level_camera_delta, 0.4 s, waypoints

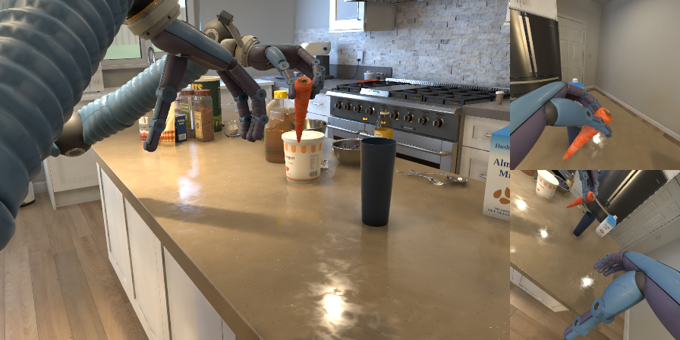R -74 124 597, 0 100 0, 88 0 47, 116, tips 15 -27 139, 23 111 142, 6 111 142, -11 111 137. L 85 96 889, 31 60 -74, -95 21 -23, 30, tips 14 -21 145, 23 -66 143, 6 -65 142, -11 -63 138. Camera 403, -1 28 96, 100 3 0

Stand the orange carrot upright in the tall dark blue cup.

R500500500500500500500 L612458542456472495485t501474498i498517494m500507497r500503499
